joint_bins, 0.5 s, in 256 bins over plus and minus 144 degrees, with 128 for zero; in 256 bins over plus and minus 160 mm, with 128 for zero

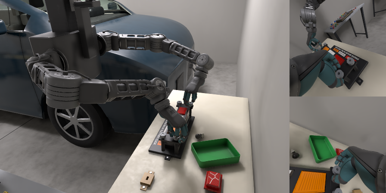R joints 95 38 -110 101 52 -74 98, 600 -170 963, 1 0 -100, 91 -41 1, 35, tips 15 22 125, 24 72 126, 6 71 125, -10 41 65. L joints 85 29 -96 60 127 -76 -85, 599 130 968, -1 1 -100, 34 94 1, 35, tips 15 -22 124, 23 -72 125, 6 -72 125, -10 -40 65. Torso joints 371. Base. Camera 770 -866 1517, -36 82 -45, 93 37 -6

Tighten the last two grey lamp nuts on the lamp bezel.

129 136 126 127 142 155 79 93 128 128 128 128 128 128 128 128 128 128 128 128 136 138 116 150 113 157 177 93 128 128 128 128 128 128 128 128 128 128 128 128 128 128 128 128
